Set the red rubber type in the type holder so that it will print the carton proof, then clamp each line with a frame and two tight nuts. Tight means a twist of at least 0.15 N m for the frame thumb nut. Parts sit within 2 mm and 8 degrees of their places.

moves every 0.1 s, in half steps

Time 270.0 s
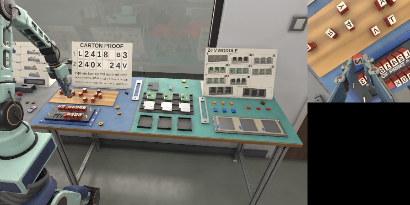C536 R370666501508600505586496450020e365534435

R492500429503580488500
R492500429501582488500
R492500429499580488500
R492502429497580488500
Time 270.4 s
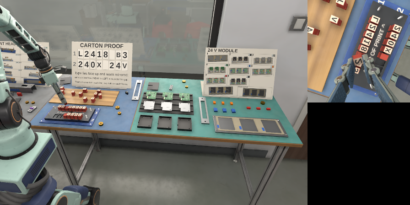C536 R368666485519598499541491409020e354531428

R494500433495576487500
R493502439493570489500
R495510457495550493500
R497518475496530496500e496508514
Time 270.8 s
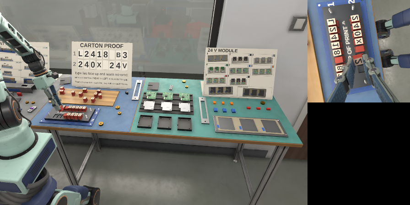C536 R367667473523596486493487401020e349531427

R499514488498514498500
hold
hold
hold
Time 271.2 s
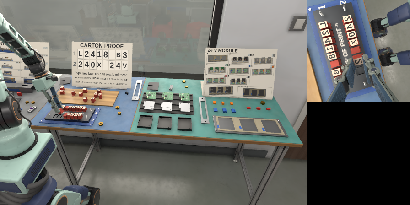C536 R367668471523596483486486402020e349532428

R500516498
R500530498
R500530500
R500520500
